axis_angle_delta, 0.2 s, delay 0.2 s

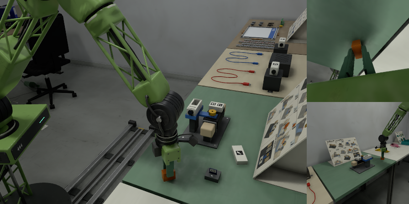R 801 -236 22, 0 0 -100, 35 -94 0, 21. Base. Camera 843 -870 648, -10 87 -49, 99 8 -6

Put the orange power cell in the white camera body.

position: 1.8 5.0 5.3; rotation: 0.00 -0.01 1.00 8.2; gripper: 0.0
base: 0.0 0.0 0.0
